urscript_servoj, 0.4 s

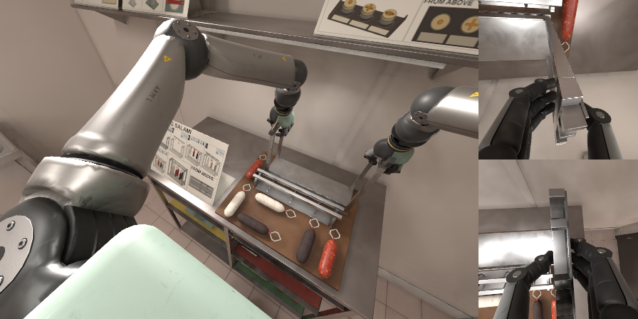R joints 112 13 -127 73 -57 5 -119, 744 -135 1126, 43 -7 -90, 0 -100 8, 8, tips 0 -12 145, 23 14 147, 0 13 146, -23 13 146. L joints 112 22 -127 75 -59 1 50, 745 243 1123, 42 17 -89, 1 98 19, 5, tips 0 14 145, 23 -9 147, 0 -9 147, -23 -9 147. Torso joints 861. Base. Camera 125 44 1588, 58 37 -72, 54 -84 0
servoj([1.9605, 0.2203, -2.2135, 1.2699, -0.9888, 0.0956, -2.0715]) # right
rq_move(239) # right
set_thumb([0.000, -0.012, 0.145]) # right
set_index([0.023, 0.014, 0.147]) # right
set_middle([0.000, 0.013, 0.146]) # right
set_ring([-0.023, 0.013, 0.146]) # right
servoj([1.9586, 0.3877, -2.2240, 1.3079, -1.0384, 0.0126, 0.8785]) # left
rq_move(245) # left
set_thumb([0.000, 0.014, 0.145]) # left
set_index([0.023, -0.009, 0.147]) # left
set_middle([0.000, -0.009, 0.147]) # left
set_ring([-0.023, -0.009, 0.147]) # left
set_torso([0.861])
set_base([0.000, 0.000, 0.0000])

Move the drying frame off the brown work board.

rq_move(255) # right
set_thumb([0.000, -0.006, 0.145]) # right
set_index([0.023, 0.015, 0.147]) # right
set_middle([0.000, 0.007, 0.146]) # right
set_ring([-0.023, 0.007, 0.146]) # right
servoj([1.9584, 0.3865, -2.2234, 1.3086, -1.0385, 0.0123, 0.8798]) # left
rq_move(255) # left
set_thumb([0.000, 0.000, 0.139]) # left
set_index([0.023, -0.002, 0.144]) # left
set_middle([0.000, -0.002, 0.144]) # left
set_ring([-0.023, -0.002, 0.144]) # left
set_base([0.000, 0.000, 0.0002])
